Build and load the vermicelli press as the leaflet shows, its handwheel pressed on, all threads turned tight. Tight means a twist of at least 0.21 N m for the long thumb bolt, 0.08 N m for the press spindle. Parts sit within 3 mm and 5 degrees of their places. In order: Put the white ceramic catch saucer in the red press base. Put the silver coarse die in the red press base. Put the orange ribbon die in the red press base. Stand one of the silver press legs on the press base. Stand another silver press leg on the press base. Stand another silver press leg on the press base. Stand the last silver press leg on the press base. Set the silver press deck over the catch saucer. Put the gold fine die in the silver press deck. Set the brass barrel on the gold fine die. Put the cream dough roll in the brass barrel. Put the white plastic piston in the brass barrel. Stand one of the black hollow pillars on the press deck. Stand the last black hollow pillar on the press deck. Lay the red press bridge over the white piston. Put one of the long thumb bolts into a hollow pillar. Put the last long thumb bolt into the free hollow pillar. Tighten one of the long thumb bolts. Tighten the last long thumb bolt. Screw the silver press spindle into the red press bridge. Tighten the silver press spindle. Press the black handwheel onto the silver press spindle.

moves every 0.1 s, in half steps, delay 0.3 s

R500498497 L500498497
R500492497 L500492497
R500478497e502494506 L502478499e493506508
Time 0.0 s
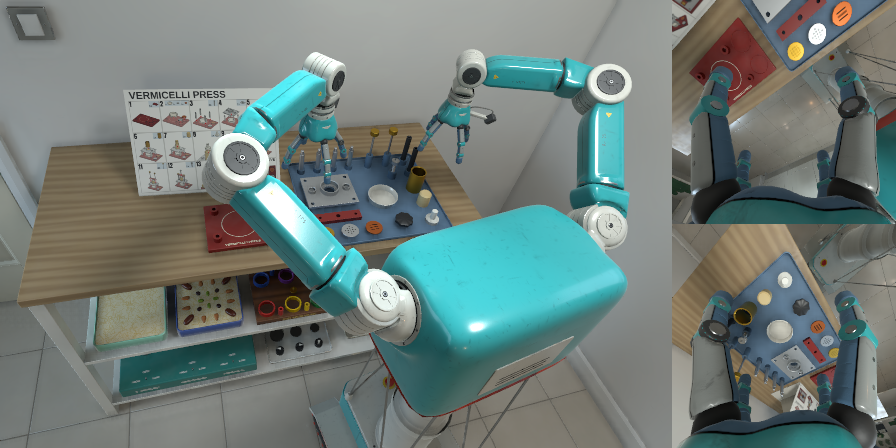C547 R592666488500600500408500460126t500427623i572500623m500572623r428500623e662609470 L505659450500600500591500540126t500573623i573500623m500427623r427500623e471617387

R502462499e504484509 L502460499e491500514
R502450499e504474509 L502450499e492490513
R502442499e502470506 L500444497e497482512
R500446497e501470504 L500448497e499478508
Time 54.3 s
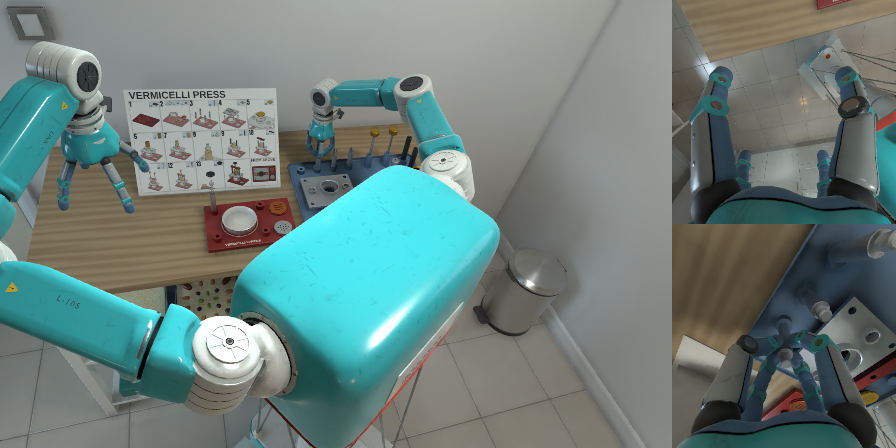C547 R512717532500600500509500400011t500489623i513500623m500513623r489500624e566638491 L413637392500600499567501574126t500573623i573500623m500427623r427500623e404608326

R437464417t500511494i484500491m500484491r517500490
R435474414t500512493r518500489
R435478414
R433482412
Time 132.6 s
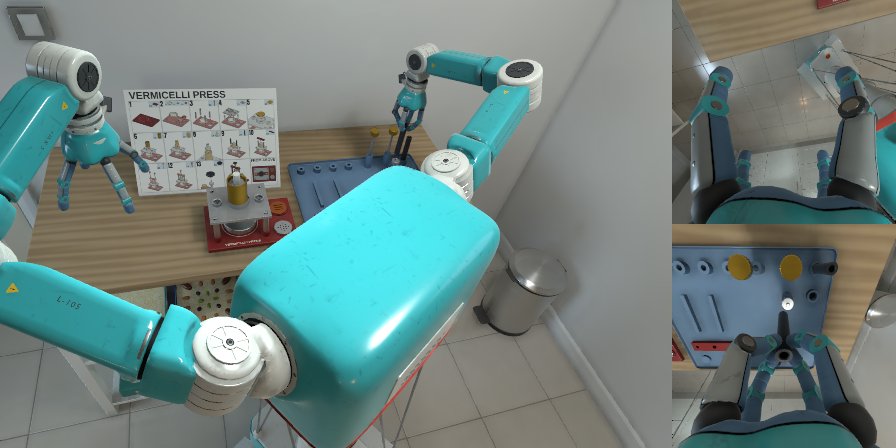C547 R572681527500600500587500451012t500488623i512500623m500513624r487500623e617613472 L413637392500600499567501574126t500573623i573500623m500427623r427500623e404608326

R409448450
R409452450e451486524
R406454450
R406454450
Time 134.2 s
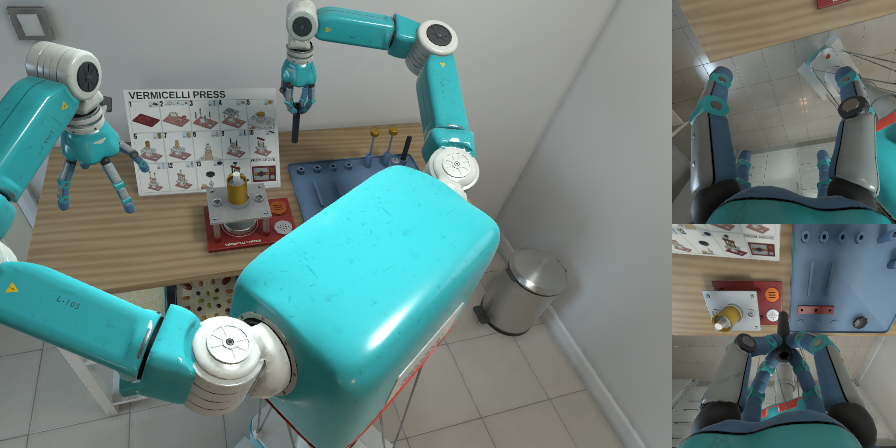C547 R491648485500600500587500451012t500488623i512500623m500513624r487500623e563603484 L413637392500600499567501574126t500573623i573500623m500427623r427500623e404608326

R404520446
R408532448
R416550453
R425566458
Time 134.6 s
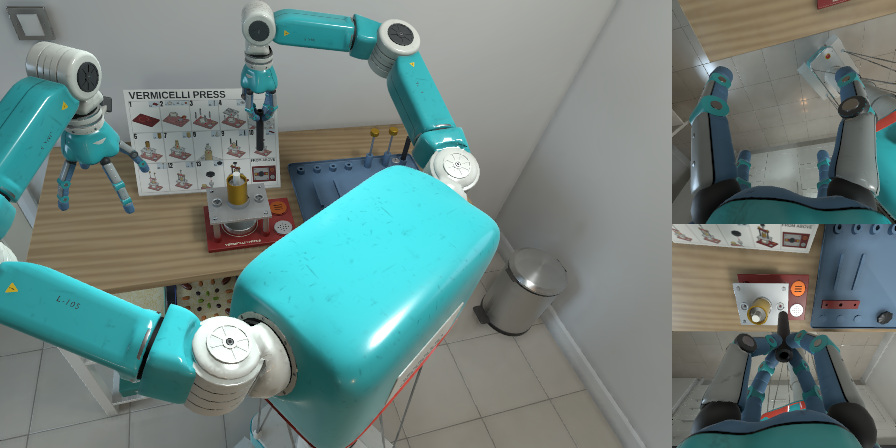C547 R469648473500600500587500451012t500488623i512500623m500513624r487500623e541603479 L413637392500600499567501574126t500573623i573500623m500427623r427500623e404608326

R442584468
R461594477
R479584485500500503500
R492566493
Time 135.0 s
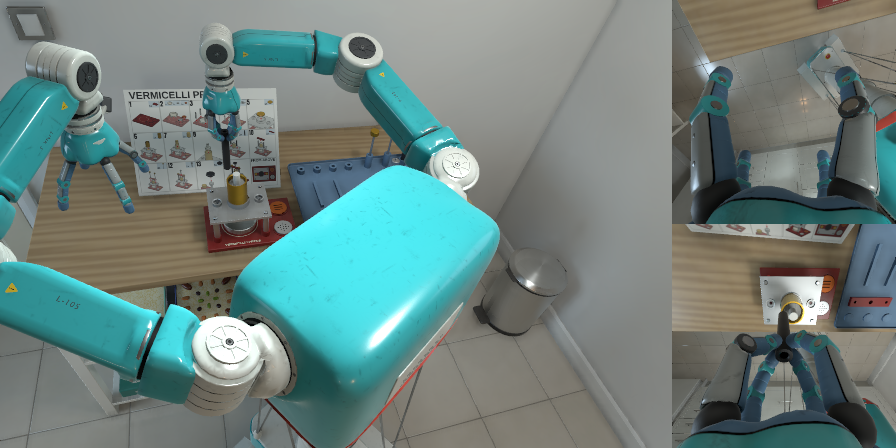C547 R450659463500600500587499451012t500488623i512500623m500513624r487500623e522610469 L413637392500600499567501574126t500573623i573500623m500427623r427500623e404608326

R499542498501500502500
R502522499
R502506499
hold
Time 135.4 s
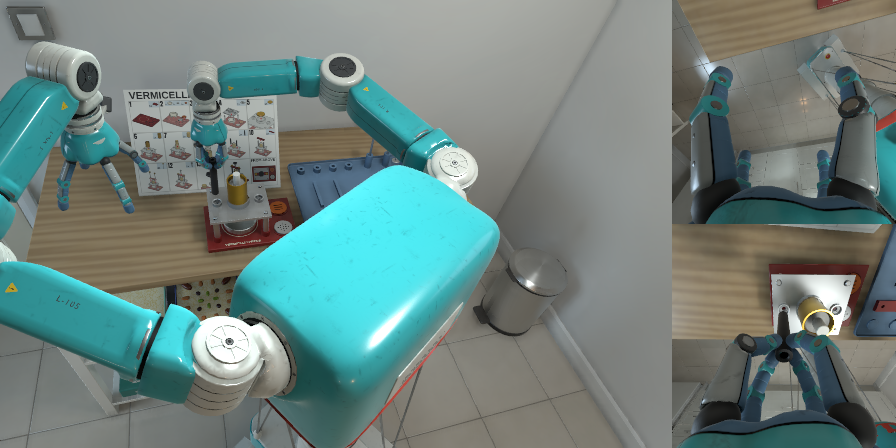C547 R444677460500600500587500451012t500488623i512500623m500513624r487500623e517619467 L413637392500600499567501574126t500573623i573500623m500427623r427500623e404608326

hold
hold
hold
hold
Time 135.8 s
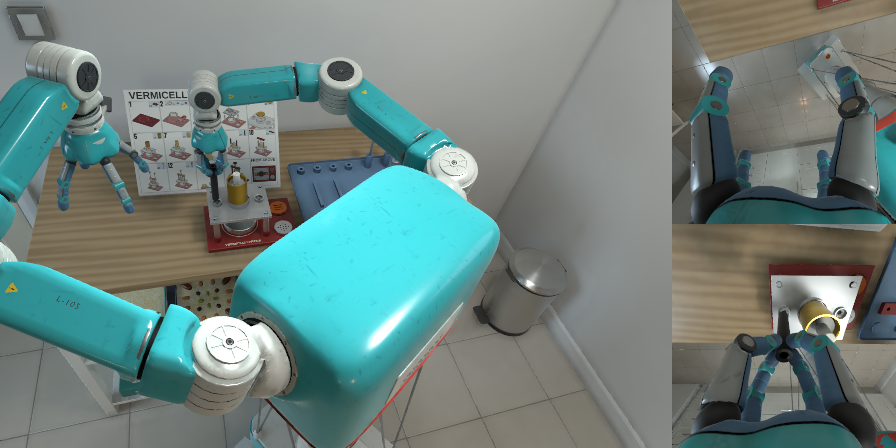C547 R444681460499600500587500451012t500488623i512500623m500513624r487500623e516621468 L413637392500600499567500574126t500573623i573500623m500427623r427500623e404608326

hold
R503504498
R505512496
R506516498
R504514499
R500512497
R498512497
